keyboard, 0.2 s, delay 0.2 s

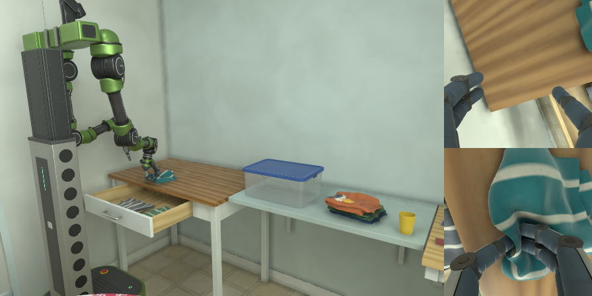R -456 597 2014, 21 94 27, 59 -34 73, 1, tips 0 -9 142, 12 10 145, -12 9 144. L -652 463 2149, 12 90 42, 38 35 -86, 90, tips 0 54 145, 12 -52 146, -12 -53 147. Base. Camera 1400, 0 20 98, 100 2 0

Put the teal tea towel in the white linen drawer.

R> a3 f1 s4 z29 thumb 0 -3 0 index 0 6 0 middle 0 1 0
